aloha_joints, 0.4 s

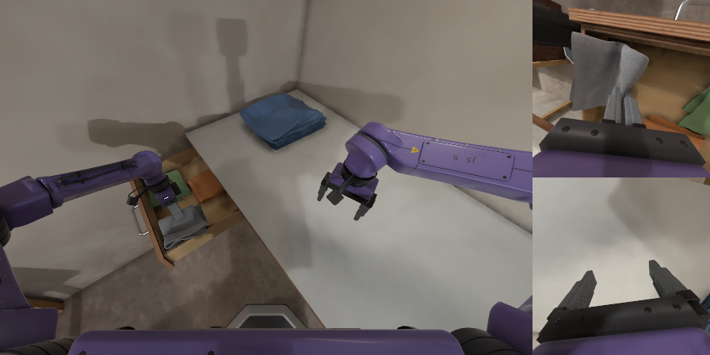R joints 120 59 65 127 73 99 -113, 401 -198 962, 0 0 -100, 56 83 0, 94. L joints 97 56 55 88 -40 -85 -9, 465 315 787, -28 -20 -94, 76 55 -35, 8. Torso joints 718. Base. Head 0 52. Camera 126 0 1427, 62 0 -78, 0 -100 0
[1.700, 0.986, 0.962, 1.538, -0.703, -1.485, -0.148, 0.09, 2.099, 1.036, 1.131, 2.208, 1.270, 1.723, -1.973, 1.00, 0.718, 0.000, 0.000, 0.000, -0.001, 0.901]

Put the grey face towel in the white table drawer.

[1.570, 0.868, 0.987, 1.265, -0.597, -1.501, -0.317, 0.05, 2.099, 1.035, 1.131, 2.208, 1.271, 1.724, -1.973, 1.00, 0.718, 0.000, 0.000, 0.000, 0.000, 0.901]
